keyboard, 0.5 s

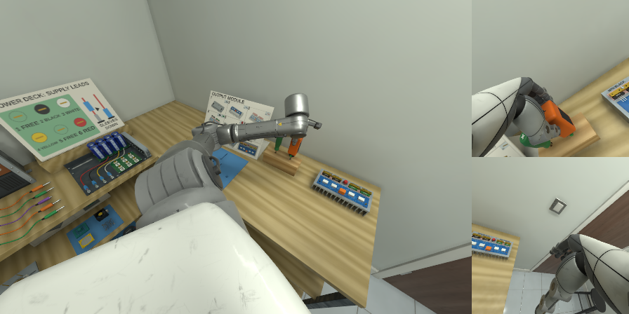R 471 254 106, 0 100 0, 89 0 46, 104, tips 9 -10 133, 25 112 135, 7 113 135, -11 113 131. L 285 460 576, 1 100 1, -60 1 -80, 36, tips 14 -23 134, 25 -75 136, 6 -75 136, -11 -47 60. Base. Head 63 45. Camera 660, 0 70 71, 100 0 0

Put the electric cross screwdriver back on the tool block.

L> z11 thumb -2 30 5 index 2 -20 2 middle 1 -19 3 ring 0 1 2
